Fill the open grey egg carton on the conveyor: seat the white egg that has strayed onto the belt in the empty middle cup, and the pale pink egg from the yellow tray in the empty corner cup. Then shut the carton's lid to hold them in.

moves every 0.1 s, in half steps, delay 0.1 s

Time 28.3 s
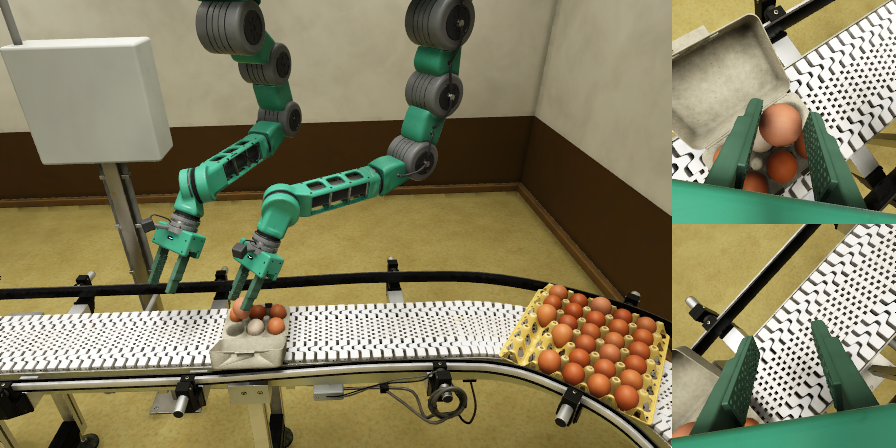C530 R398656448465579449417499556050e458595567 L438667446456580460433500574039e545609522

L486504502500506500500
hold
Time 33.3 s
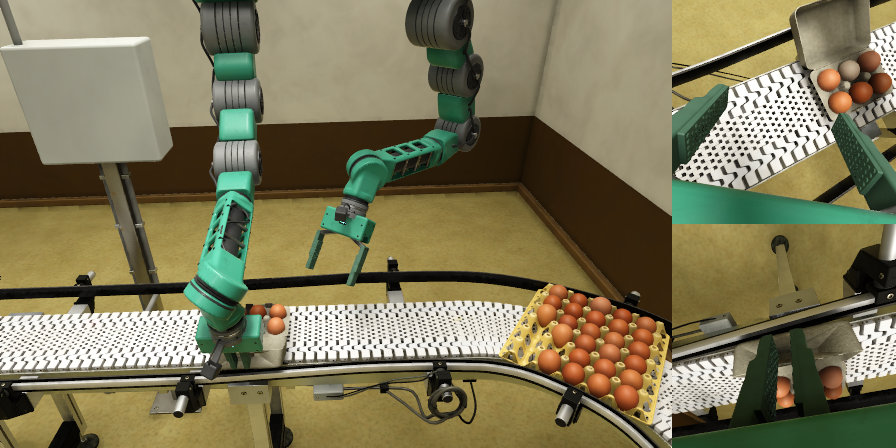C530 R450673408500597524400500498014e443596486 L492653456464579450419500559103e582603554

hold
R500506502
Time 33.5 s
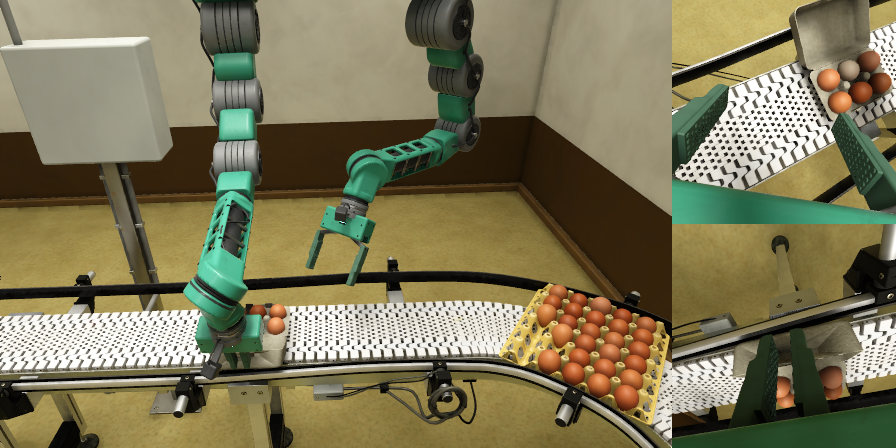C530 R450673408500597524400500498014e443596486 L492653456464579451419500559103e582603554

R501514504
R499530508500498500500
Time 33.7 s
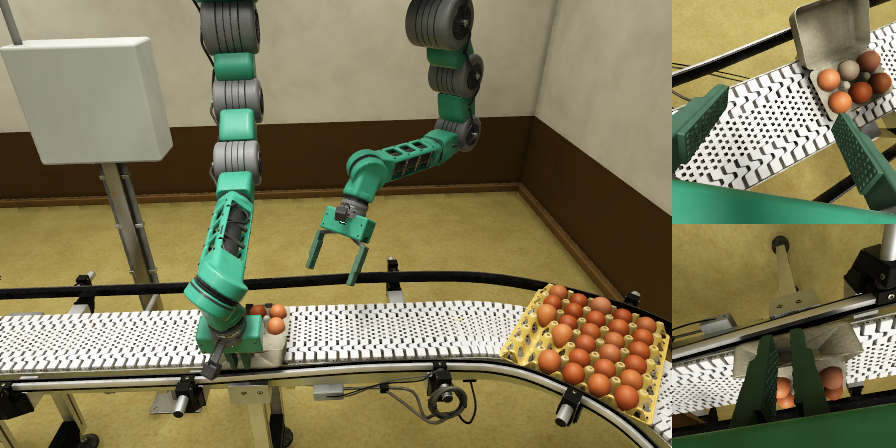C530 R450674408500597524400500498014e443596486 L492653456464579451419500559103e582603554

R500544510
R500550510
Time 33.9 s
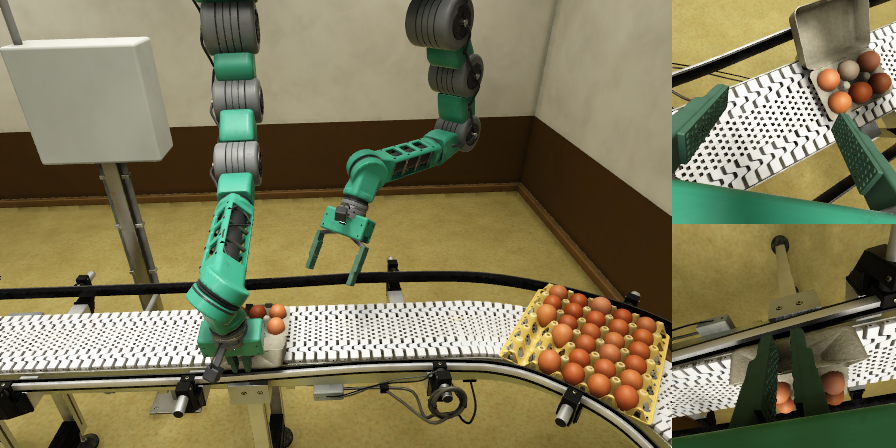C530 R450677409500597524400500497014e443597486 L492653456464579451419500559103e582603554

R500546510498500500500
R499536506
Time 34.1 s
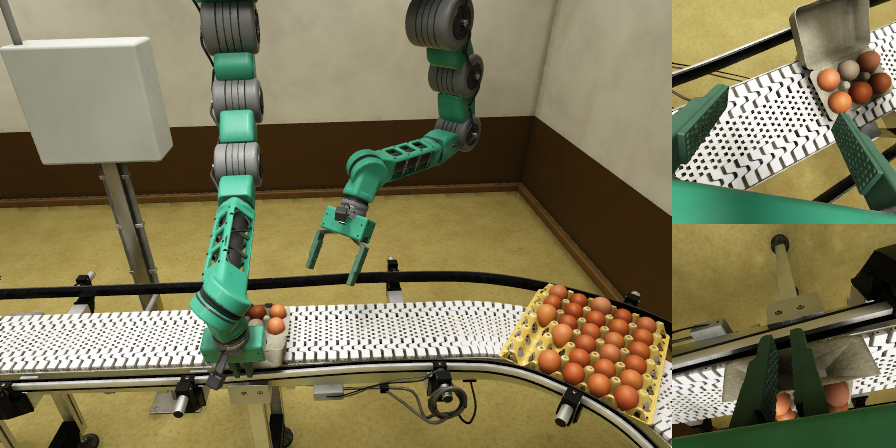C530 R450682411500597525400500497014e443597486 L492653456464579451419500559103e582603554

R499530506
R499520504
